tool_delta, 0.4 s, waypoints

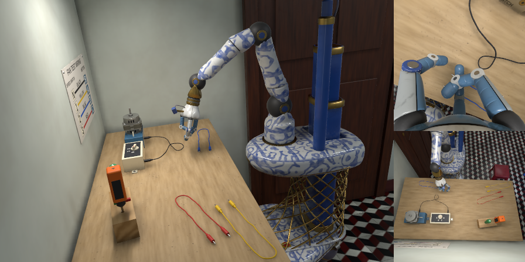R -107 572 1297, -30 93 -20, -12 17 98, 20, tips 0 -33 141, -18 -10 95, 1 0 140. Base. Camera 664, -4 39 92, 100 10 0

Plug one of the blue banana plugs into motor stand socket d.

R480511494507489562501t500500500i500500501m500500500 B500500500
